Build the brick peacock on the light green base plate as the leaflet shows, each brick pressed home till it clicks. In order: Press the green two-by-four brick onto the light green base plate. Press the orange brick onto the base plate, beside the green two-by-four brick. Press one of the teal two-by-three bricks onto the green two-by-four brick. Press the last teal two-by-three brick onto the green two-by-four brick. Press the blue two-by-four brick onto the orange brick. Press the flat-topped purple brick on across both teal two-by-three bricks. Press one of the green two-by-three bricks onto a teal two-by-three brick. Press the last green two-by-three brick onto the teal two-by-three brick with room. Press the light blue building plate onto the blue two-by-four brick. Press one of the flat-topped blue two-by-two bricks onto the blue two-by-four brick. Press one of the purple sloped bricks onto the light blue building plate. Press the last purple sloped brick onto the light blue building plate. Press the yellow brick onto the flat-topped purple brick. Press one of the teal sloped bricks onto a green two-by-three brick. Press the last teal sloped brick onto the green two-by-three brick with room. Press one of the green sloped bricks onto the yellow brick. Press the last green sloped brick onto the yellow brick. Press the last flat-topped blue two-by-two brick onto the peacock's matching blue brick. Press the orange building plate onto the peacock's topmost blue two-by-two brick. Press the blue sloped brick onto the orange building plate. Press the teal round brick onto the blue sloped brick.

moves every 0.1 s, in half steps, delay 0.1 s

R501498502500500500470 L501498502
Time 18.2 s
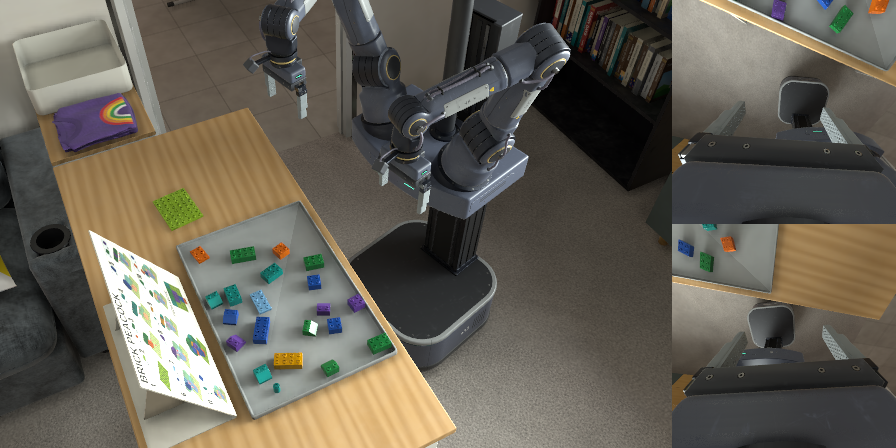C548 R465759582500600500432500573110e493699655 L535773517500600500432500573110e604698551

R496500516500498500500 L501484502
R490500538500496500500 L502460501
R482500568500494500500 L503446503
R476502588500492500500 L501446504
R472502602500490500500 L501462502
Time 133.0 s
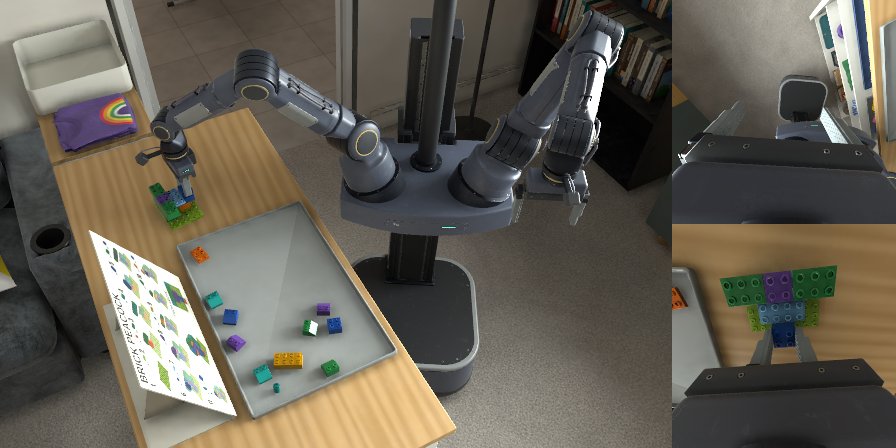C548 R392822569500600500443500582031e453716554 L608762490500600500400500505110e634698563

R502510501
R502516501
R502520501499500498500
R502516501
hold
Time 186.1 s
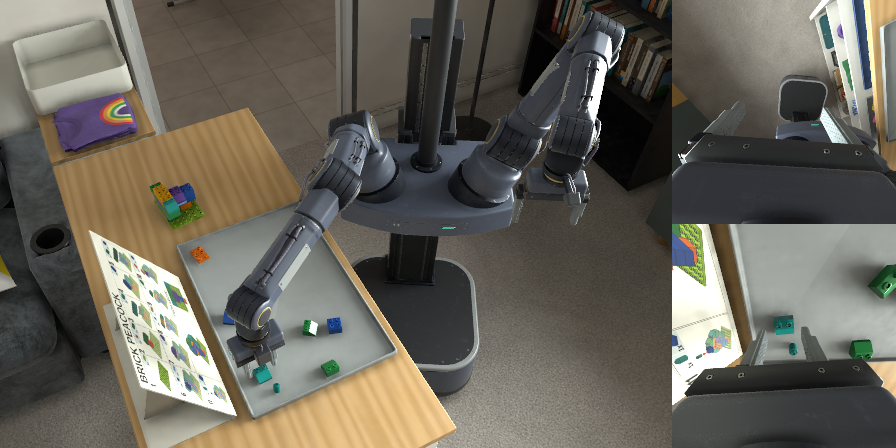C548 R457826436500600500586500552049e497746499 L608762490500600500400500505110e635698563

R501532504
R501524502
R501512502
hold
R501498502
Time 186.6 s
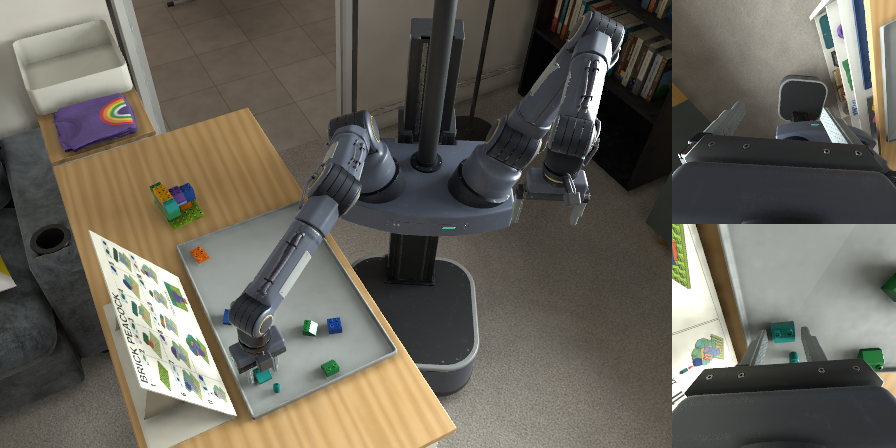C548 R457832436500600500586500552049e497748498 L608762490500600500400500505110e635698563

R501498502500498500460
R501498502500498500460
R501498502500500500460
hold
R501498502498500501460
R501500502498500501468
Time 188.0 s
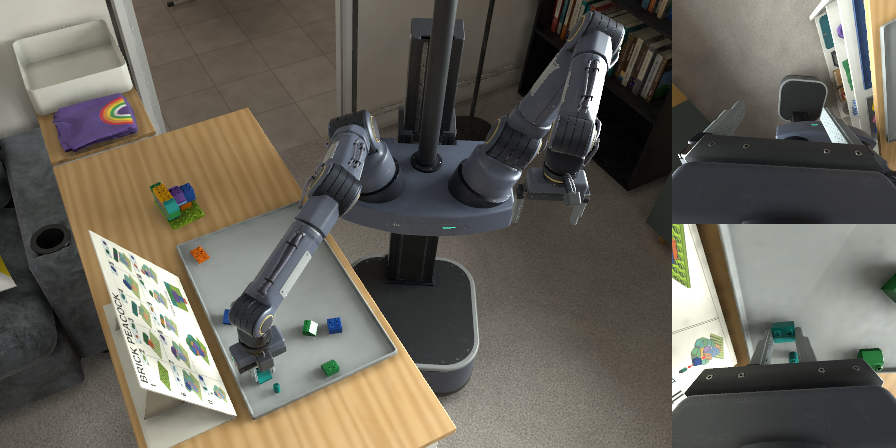C548 R458832436500600500585500552031e497748498 L608762490500600500400500505110e635698563

R496454507500496500500
R488444524500486500500
R477452542500472500500
R462464563500458500500e494446529
R454474578500448500500e487446533
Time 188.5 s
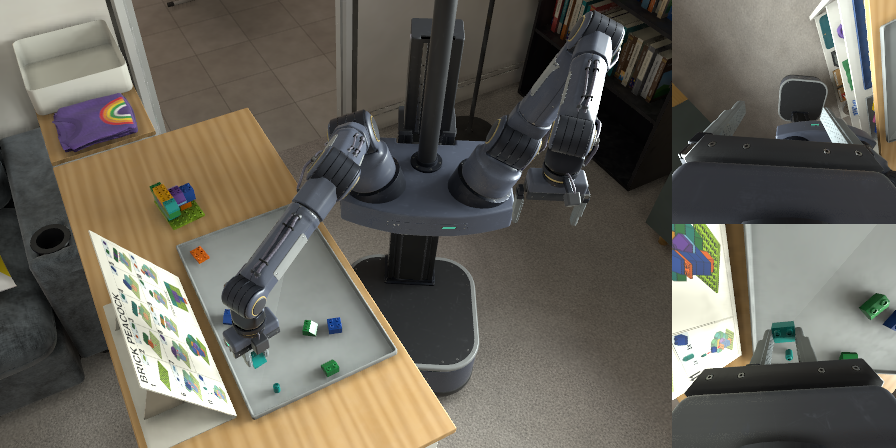C548 R452821444500600500574500568031e496737503 L608762490500600500400500505110e635698563

R450478585500444500500
R448480586500444500500
R448480586500442500500
R448480586500442500500
R448482586500442500500
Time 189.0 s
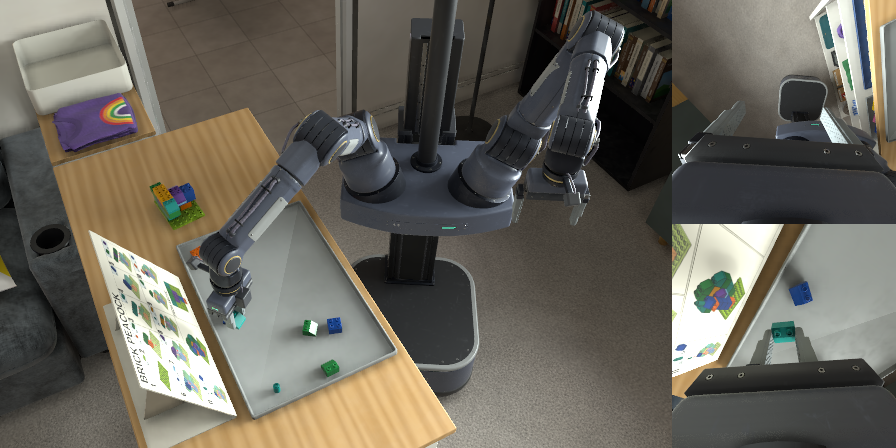C548 R437816468500600499524501597031e488722516 L608762490500600500400500505110e635698563

R450484585501442502500
R450484585501442502500
R449484588502442499500
R448486586502442499500
R450486585500442500500
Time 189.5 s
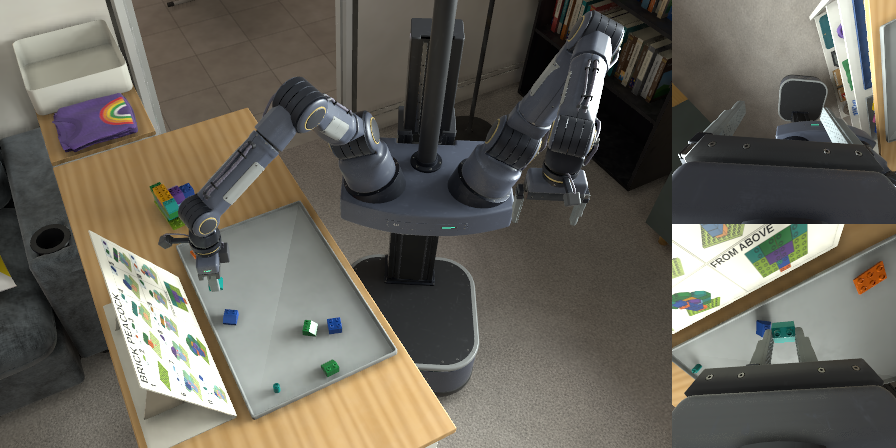C548 R423812491500600500471500596031e477714530 L608762490500600500400500505110e635698563

R451486587500442500500
R450488585500442500500
R448490586501440502500
R450490585501442502500
R449490588500442500500
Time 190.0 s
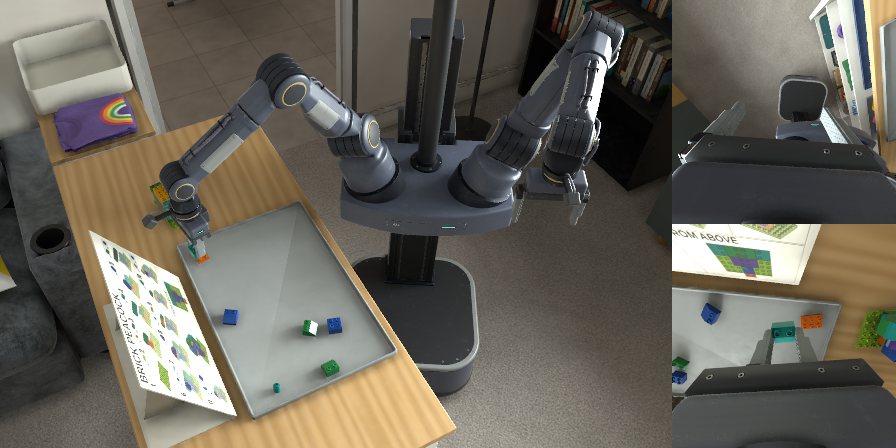C548 R408809514500600500426500567031e468710544 L608762490500600500400500505110e635698563

R450492585500442500500
R448494586500442500500
R449494588501440502500
R450494585501442502500
R449496588501440502500
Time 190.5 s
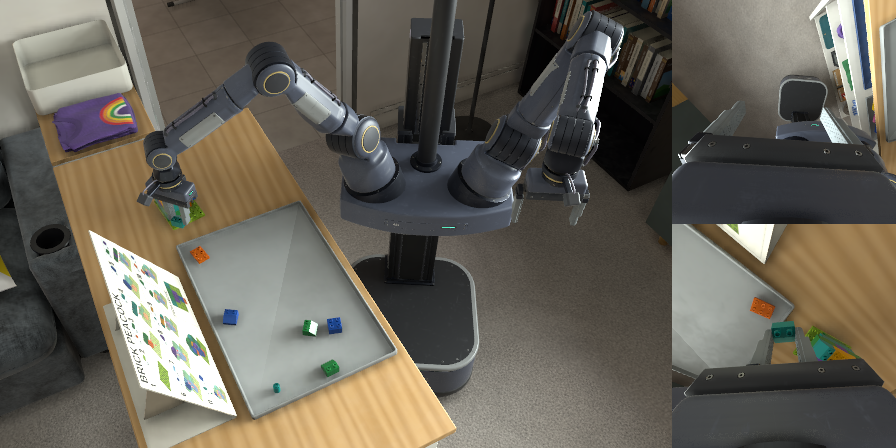C548 R395808534500600500403500524031e461711554 L608762490500600500400500505110e634698563

R450498585500442500500
R450498585500442500500
R450498585500442500500
R450498585501442502500
R451500583501442502500
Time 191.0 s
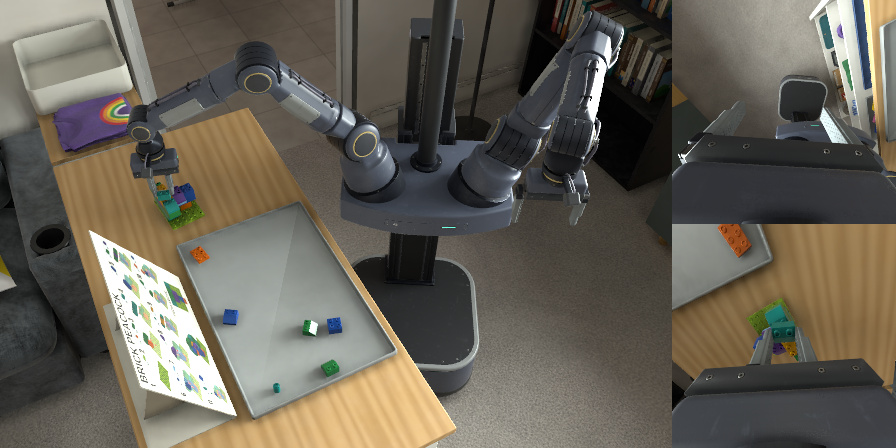C548 R380808559500600500406500465031e452716560 L608762490500600500400500505110e634698563

R457504579500446500500
R467510558500460500500
R479516535501476502500
R492510517501488502500
R500500506
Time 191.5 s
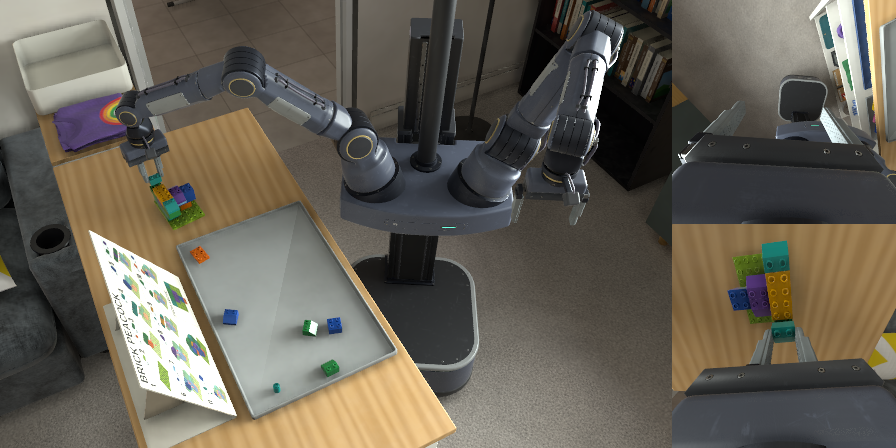C548 R373811570500600500419500442031e445722565 L607762490500600500400500505110e634698563

hold
hold
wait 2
R504498499
hold
hold
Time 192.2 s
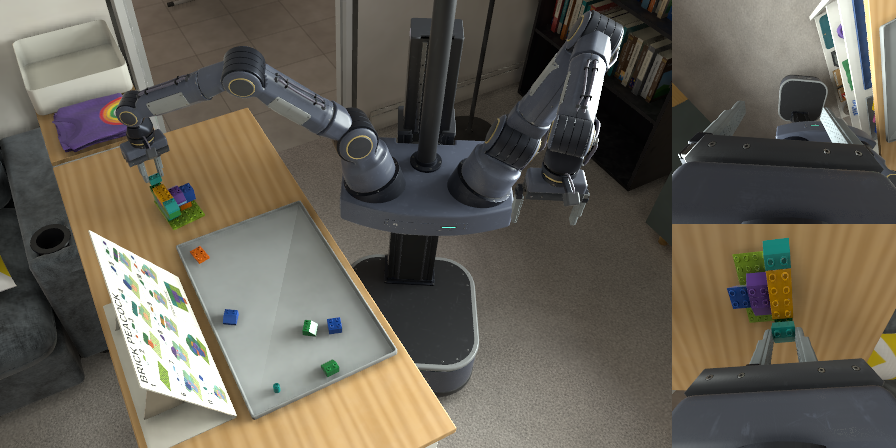C548 R373811570500600500419500442031e445722565 L607762490500600500400500505110e634698563

hold
R502502501e498504492
R502508501500502500500
R502512501
R503512503
R502512501
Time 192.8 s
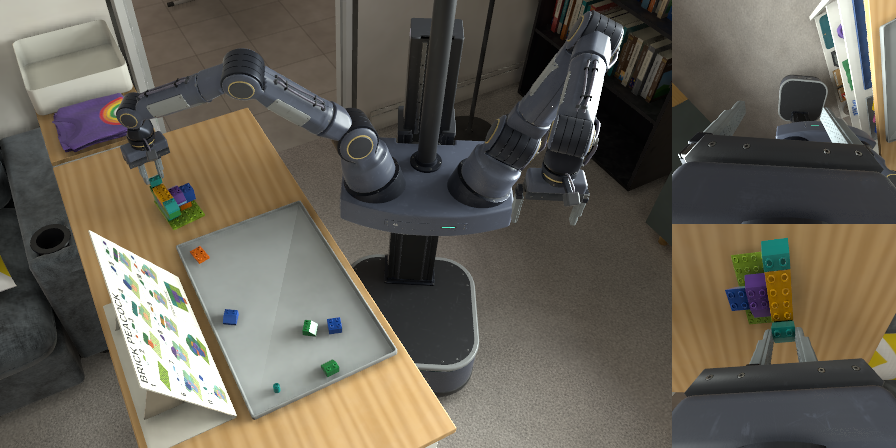C548 R373814570500600500418500443031e444723564 L607762490500600500400500505110e634698563

R502510501
R504508501
R504506501
R502504499
R502502499
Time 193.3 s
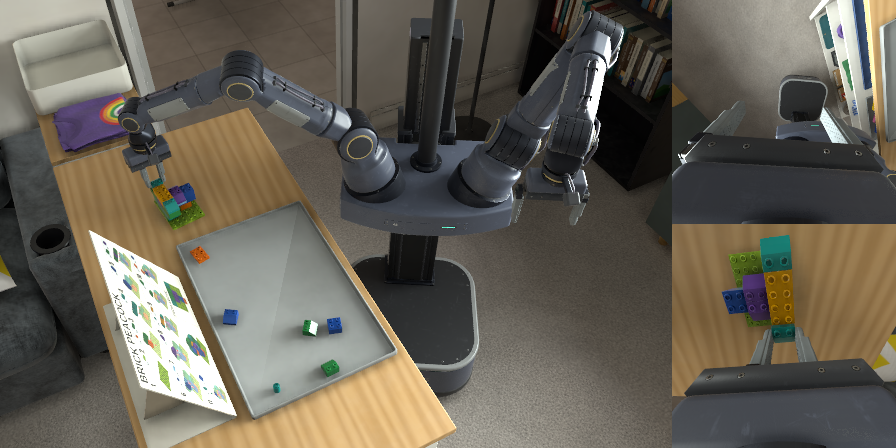C548 R373816570500600500418500443031e444724564 L607762490500600500400500505110e634698563

R502502501
R502504501
R502506501
R502510501
R502516501499500498500
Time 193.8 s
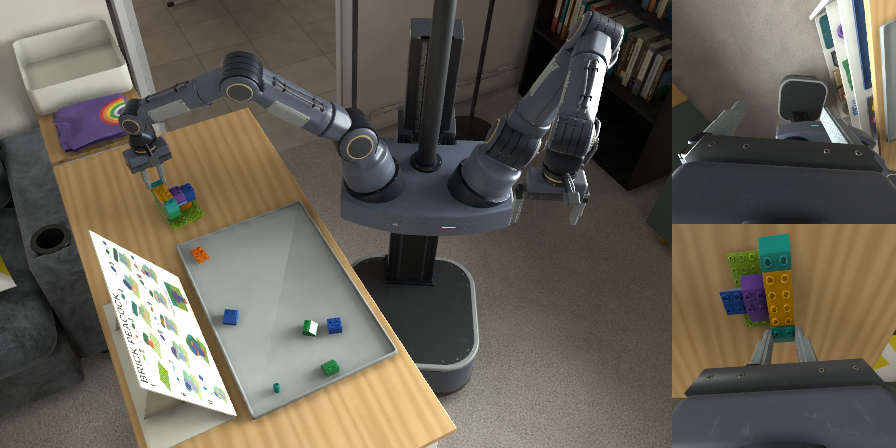C548 R373817570500600500418500443031e443724563 L608762490500600500400500505110e634698563

R502520501
R502518501
hold
hold
R502508501
R502500501500500500512
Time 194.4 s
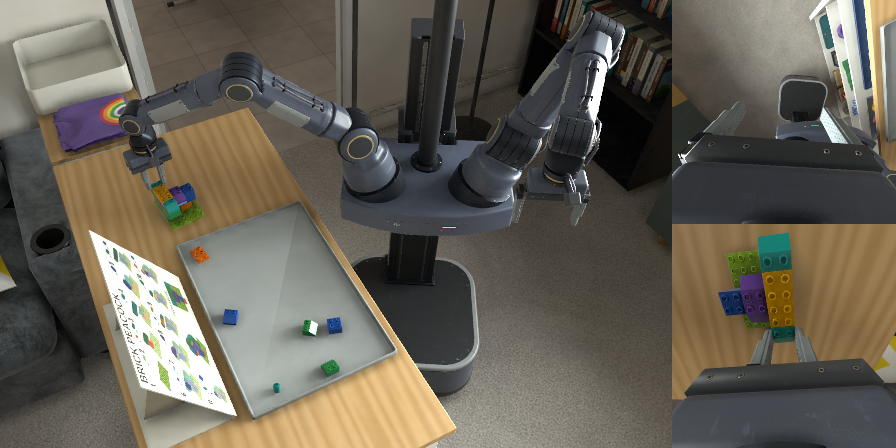C548 R373818570500600500418500442031e443724564 L608762490500600500400500505110e634698563

hold
hold
hold
hold
R501498502
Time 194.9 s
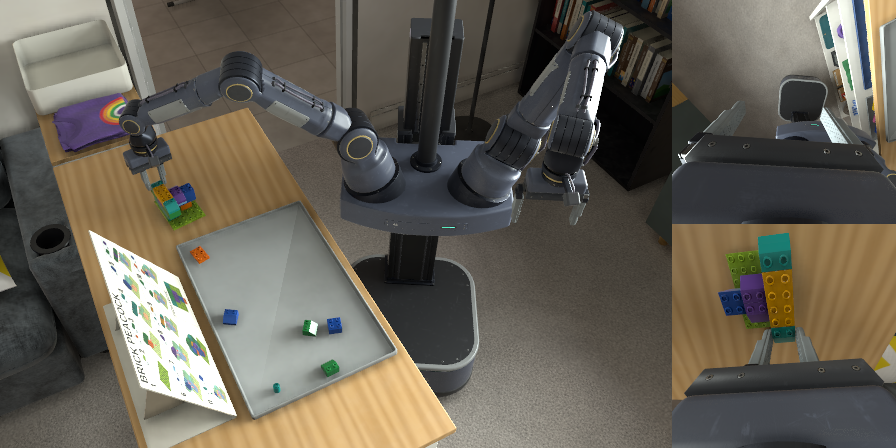C548 R373818570500600500418500442043e443724564 L607762490500600500400500505110e634698563

hold
hold
hold
R506476498500500500506
R514456490500498500500
R533460471500492500500
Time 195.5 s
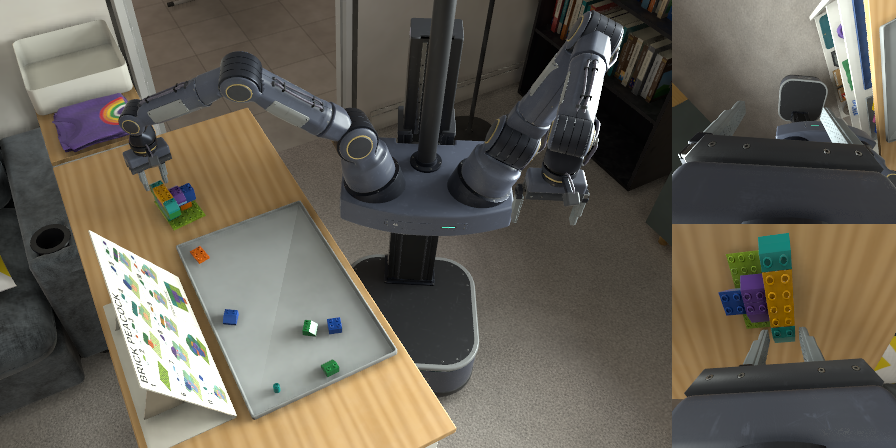C548 R374815569500600500418500442043e445722564 L607762490500600500400500505110e634698563

R553478453500486500500
R568488434500480500500
R576494426500478500500
R581496422500478500500
R583498421500478500500
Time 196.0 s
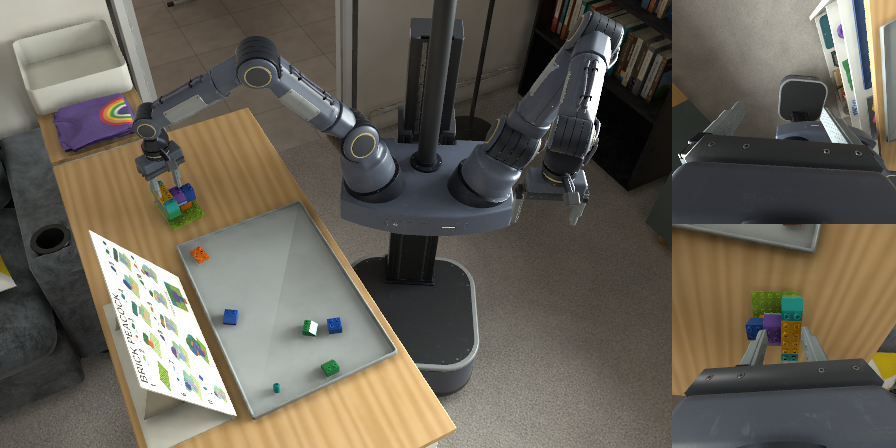C548 R390811554500600500428500430049e458711563 L608762490500600500400500505110e634698563

R583500421500476500500
R581502422500476500500
R581502422499478498500
R583504421499478498500
R580506424500478500500
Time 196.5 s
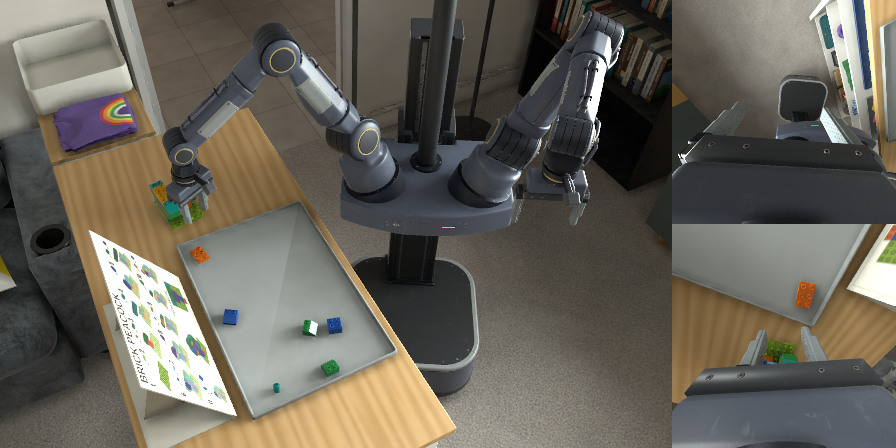C548 R412811532500600500445500417049e466705563 L608762489500600500400500505110e634698563

R583508421500478500500
R580508424500478500500
R581510422498476499500
R581512422499478498500
R581512422500478500500
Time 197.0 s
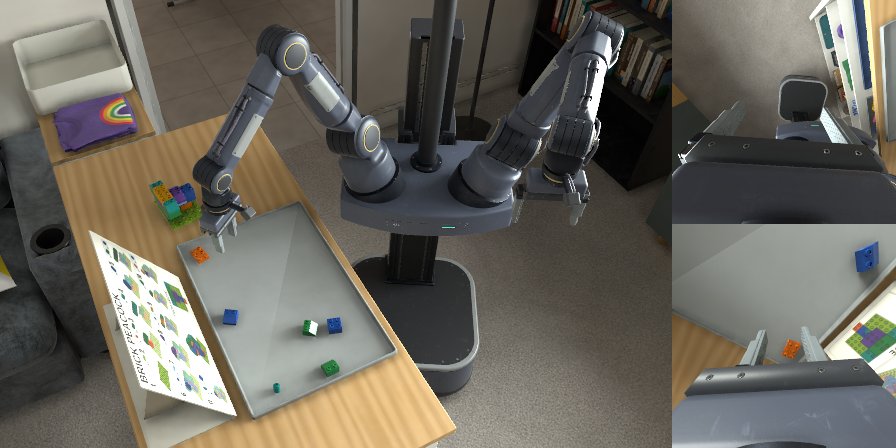C548 R434814511500600500464500407049e469705558 L608762489500600500400500505110e634698563

R581514422500478500500
R581514422498478501500
R579516423498478499500
R580518424499478498500e516516439
R578520425500478500500
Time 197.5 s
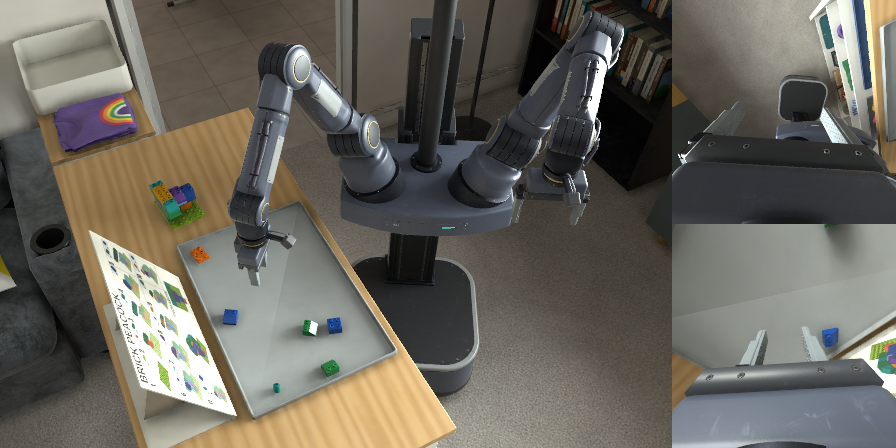C548 R457819488500600500485500401049e471708545 L608762490500600500400500505110e634698563

R579520423500478500500
R576520426500478500500
R573520431498480501500
R559516445498484499500
R543512460498488499500
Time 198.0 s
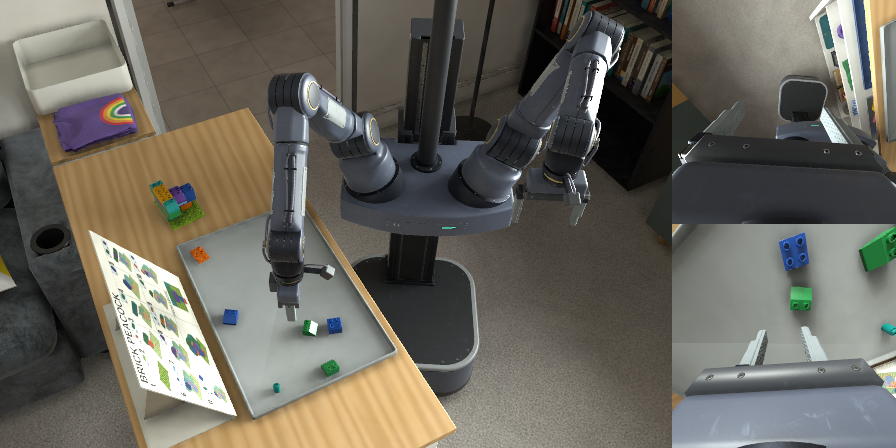C548 R476824470500600500503500400049e477715529 L608762489500600500400500505110e635698563

R522506481
R507502496500498500500
hold
hold
hold
